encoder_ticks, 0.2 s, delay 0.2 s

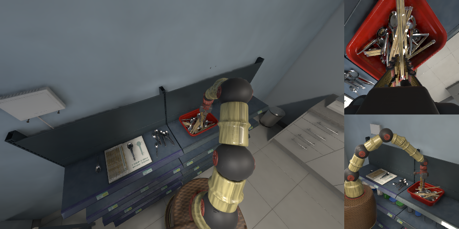R joints 20 31 19 85 0 44 5, 636 -218 156, 0 0 -100, -42 -91 0, 12. Torso joints 447. Base. Camera 60 173 957, 65 -13 -75, -20 -98 0
2274,2404,2259,3019,2047,2554,2107,12,447,0,0,2048

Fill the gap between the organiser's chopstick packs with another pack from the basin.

2251,2385,2266,3034,2048,2552,1791,0,447,0,0,2048
